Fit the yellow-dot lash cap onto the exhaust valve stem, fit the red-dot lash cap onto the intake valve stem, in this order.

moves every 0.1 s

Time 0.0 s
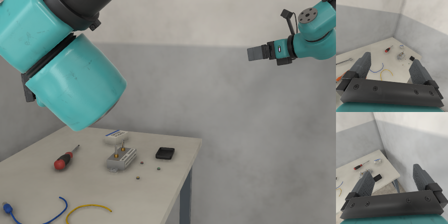C516 R569528519427524564566500575094 L457527387464515592592492538094

hold
R496504498499499499500
R488509495499499497492
R477517490498498493500
R467526485496496490495
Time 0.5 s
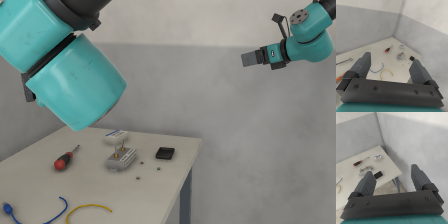C516 R561533516427531561564497577082 L457527387463515592592492538094

R461531483495496489500
R460532482495496489495
R460532481495496489500
R461532482496496489494
R460532482496496490500
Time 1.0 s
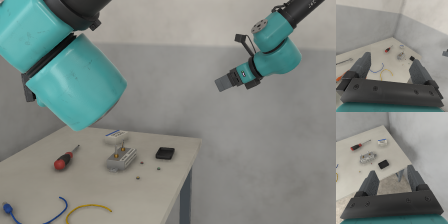C516 R540551506432550553557491582070 L457527387463515592592492538094

R460531482495496491495
R460531482495496491500
R460531482495497491495
R460531482495497492500
R460531481495497493494
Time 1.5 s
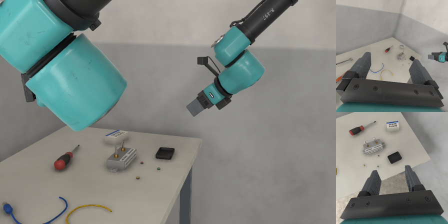C516 R517568496438566544550490586055 L457527387463515592592492538094

R461531482495497494500
R461531482495497495495
R460531482495497495500
R460530482495497496500
R460530482495497497500
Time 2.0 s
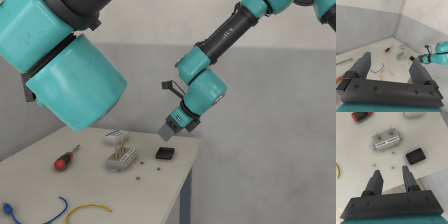C516 R498583486443574535545493589049 L457527387463515592592492538094

R460530482495497497500
R461531482495497498500
R462532483494498498500
R469528486495498499500
R480519492497499500500
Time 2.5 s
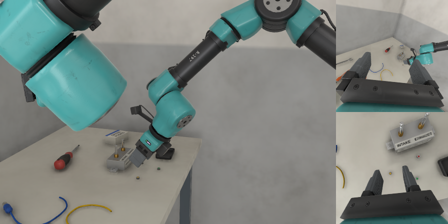C516 R476601476445580525541499591049 L457527387463515592592492538094

R490509496499499500500
hold
hold
R500500501
hold
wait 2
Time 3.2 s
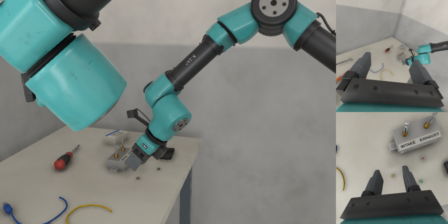C516 R475603476445580524540500592049 L457527387464515592592492538094

R499506500499500500490
R498513499499500500479
R497517499
R497516499
R499514500
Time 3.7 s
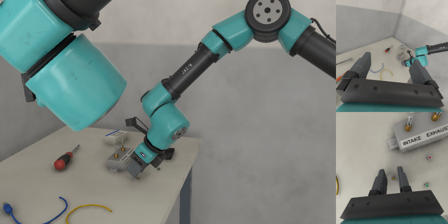C516 R473610475445580524540501592028 L457527387464515592592492538094

R500511500
R500506500
hold
R500501500
hold
R500501500500500500472
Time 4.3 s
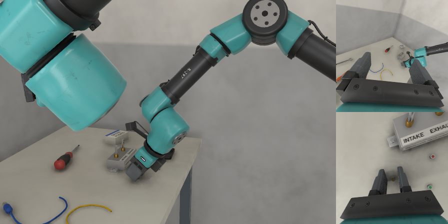C516 R473612475445580524540500592028 L457527387464515592592492538094

hold
hold
R499501499500500500500
hold
hold
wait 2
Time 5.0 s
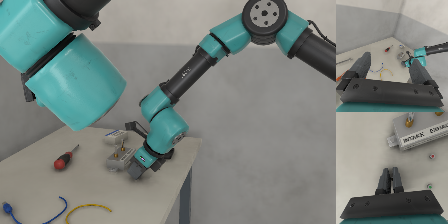C516 R473612475445580524540500591009 L457527387463515592592492538094

R500491501
R499480502
R495467510500499500500
R491461520500498500500
R486466533500498500500
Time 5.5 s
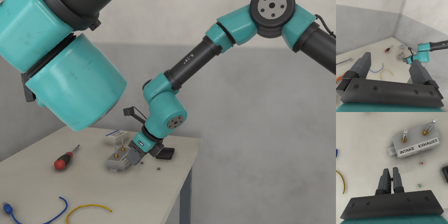C516 R471599480445580524539500592009 L457527387464515592592492538094

R481478543500498500500
R478486549499498501500
R479490547499498501500
R485495535500498501500
R491498522
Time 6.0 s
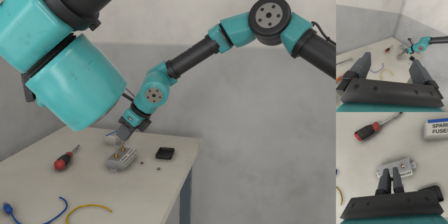C516 R461592502445581521536500593009 L457527387464515592592492538094

R495499511
hold
hold
hold
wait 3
R499501504
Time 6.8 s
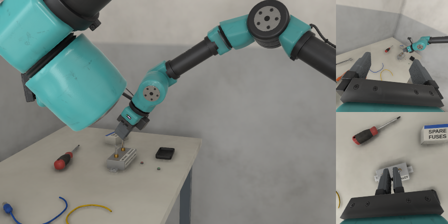C516 R460591505444580521536500593009 L457527387464515592592492538094

R498501509
R497502511
R496502510
R497502508
R498503506
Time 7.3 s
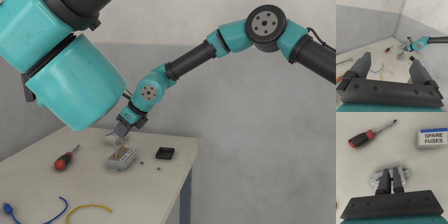C516 R458592510444580521536500593009 L457527387464515592592492538094

R499504504
R500504502
R500504501
R500504500
R500504500
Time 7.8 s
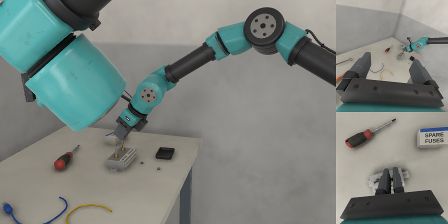C516 R458594511444580521536500593009 L457527387464515592592492538094

R500504500
R500505500
R501506500
R501504499
hold
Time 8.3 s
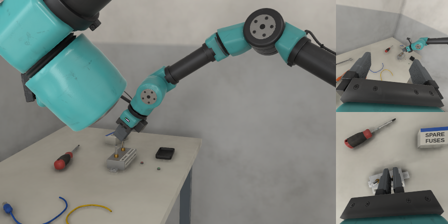C516 R458595511444580522536500593009 L457527387464515592592492538094

hold
R501504499500500499517
hold
R500503500
hold
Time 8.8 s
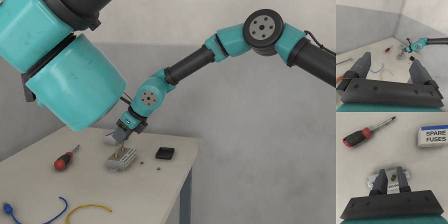C516 R458597511444580522536500593026 L457527387464515592592492538094

hold
R500499500
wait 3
R500491500500499500500
R503485498500498500512
R515493491500498500500
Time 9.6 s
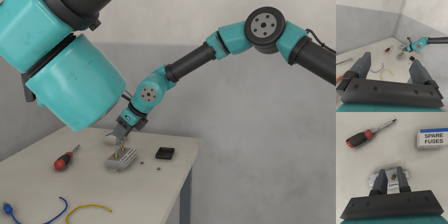C516 R459593510444580521535500594029 L457527387464515592592492538094

R528508483500497500519
R532521481500497501500
R529529482499497500500
R521526487
R513517493500498500500
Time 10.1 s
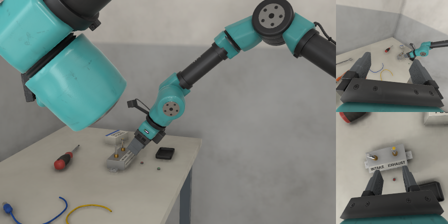C516 R473603502443580518530500595048 L457527387464515592592492538094

R505508496
hold
R500500499
hold
hold
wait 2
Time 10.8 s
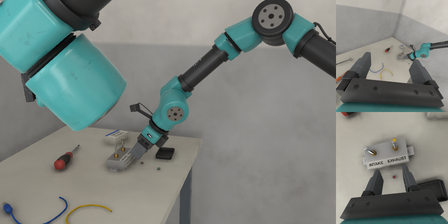C516 R474605501442580517529500596048 L457527387464515592592492538094

R500505501500500500491
R499509501500500500480
R499512501
R500512500
R500510501
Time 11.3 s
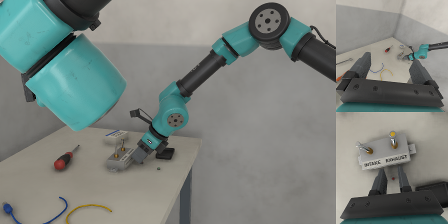C516 R474610501442580517529500596028 L457527387464515592592492538094

R500507500
R500504500
R500502500
hold
R500500500500500500472
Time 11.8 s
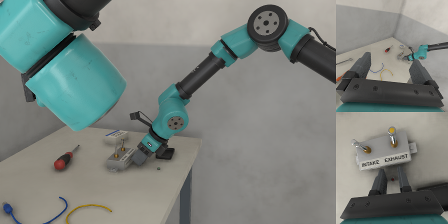C516 R474612502442580517529500596028 L457527387464515592592492538094

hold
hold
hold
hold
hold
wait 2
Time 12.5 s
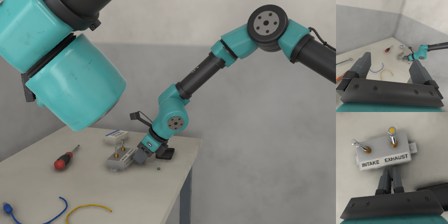C516 R474612502442580517529500596009 L457527387464515592592492538094

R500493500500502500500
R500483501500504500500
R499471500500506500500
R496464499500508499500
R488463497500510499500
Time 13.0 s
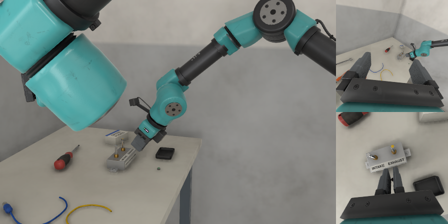C516 R473598501445580523539500592010 L457527387464515592592492538094

R481469494500509500500
R481481493501507500500
R486492495501504500500
R492498498500502500500
hold
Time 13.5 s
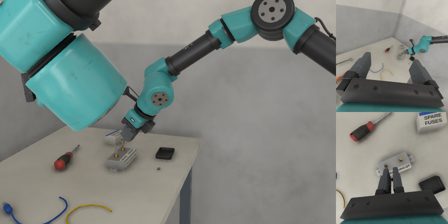C516 R465591499447580528548500588009 L457527387464515592592492538094

hold
hold
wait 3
R492501499
R484501498
R480502498
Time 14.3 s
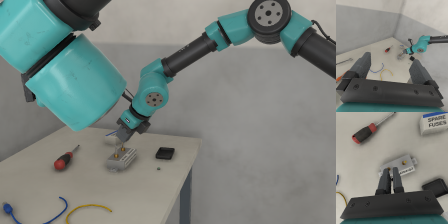C516 R461591498448580528548500588009 L457527387463515592592492538094

R480501499
R484503498
R490504499
R494505499
R496504500
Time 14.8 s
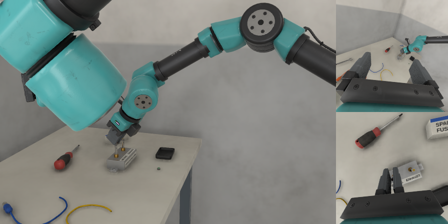C516 R455593498447580528548500588009 L457527387464515592592492538094

R498503500
R500503500
R500504500
R500504500
R500504500
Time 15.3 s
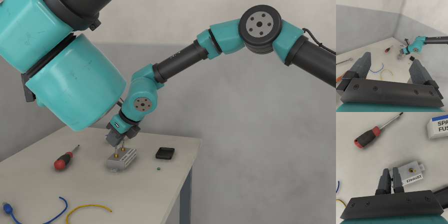C516 R454595498447580529548500588009 L457527387464515592592492538094

R500505500
hold
hold
R500504500500500500517
hold
hold
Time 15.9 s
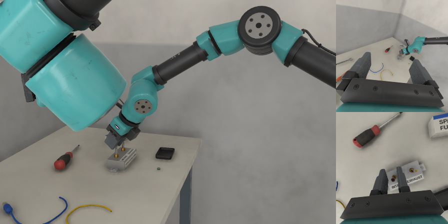C516 R454596498447580528547500588026 L457527387464515592592492538094

hold
R500496500
R500491500
R502481499500500500531
R505469497
